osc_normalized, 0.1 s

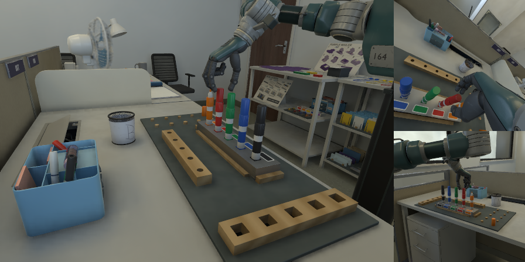R 502 -196 180, -2 0 -100, 97 -25 -2, 35, tips 15 22 124, 24 71 126, 6 72 125, -10 40 66, -21 39 59. Base. Camera 840 393 304, -38 -85 -36, -92 40 3

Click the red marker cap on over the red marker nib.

[-0.041, 0.000, 0.008, 0.000, -0.008, 0.000, 0.29, 0.000, 0.000, 0.000, 0.000, 0.000, 0.000, 0.000, 0.000, 0.000, 0.000, 0.000, 0.000, 0.000, 0.000, 0.000, 0.000, 0.000, 0.000]
